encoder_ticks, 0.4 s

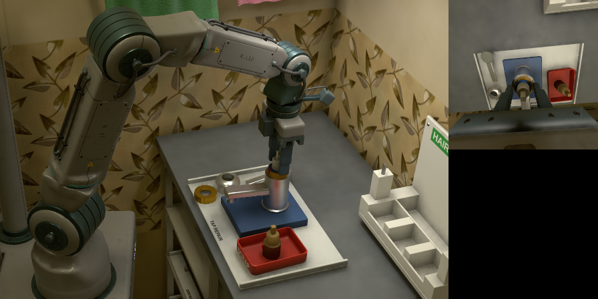R joints 22 15 48 106 -12 64 15, 471 144 980, 0 0 -100, 27 -96 0, 42. Torso joints 410. Camera 268 -1086 1853, 6 82 -56, 100 -5 3
2293,2214,2593,3257,1913,2782,2217,42,410

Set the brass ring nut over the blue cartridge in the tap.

2305,2172,2599,3210,1951,2855,2188,42,410
